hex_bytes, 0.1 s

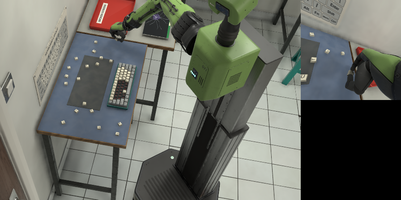R -40 1453 1542, 1 100 0, -78 1 62, 5, tips 18 32 107, 18 60 108, 6 44 67, -10 42 59. Base. Camera 1517, 8 79 61, 99 -10 0

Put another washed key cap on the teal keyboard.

8048037A4800800800FB9800800800800800800800800800800800800800800800
